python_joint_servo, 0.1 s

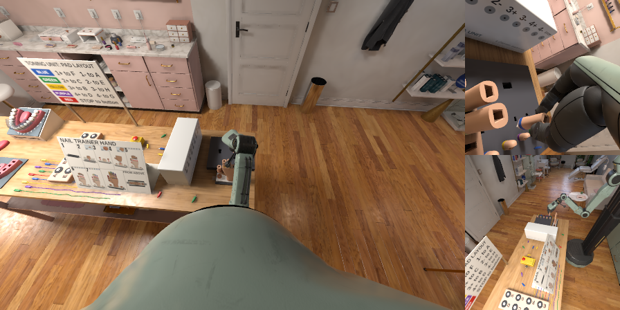R joints 13 10 116 15 -84 -47, 624 -73 1029, 23 -26 -94, 85 52 7, 3, tips 18 40 148, 21 70 150, 8 54 76, -13 52 67. Torso joints 752. Base. Head -6 55. Camera 102 -8 1722, 57 -6 -82, -10 -99 0
arm.servo_j([0.232, 0.173, 2.027, 0.270, -1.458, -0.818])
arm.gripper.move(0.003)
arm.move_thumb(0.018, 0.040, 0.148)
arm.move_index(0.021, 0.070, 0.150)
arm.move_middle(0.008, 0.054, 0.076)
arm.move_ring(-0.013, 0.052, 0.067)
torso.move(0.752)
base.move(0.000, 0.000, 0.000)
head.move(-0.104, 0.960)

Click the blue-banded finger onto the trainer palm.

arm.servo_j([0.173, 0.138, 2.115, 0.119, -1.478, -0.639])
arm.gripper.move(0.000)
arm.move_thumb(0.024, 0.072, 0.135)
arm.move_index(0.028, 0.039, 0.134)
head.move(-0.106, 0.959)
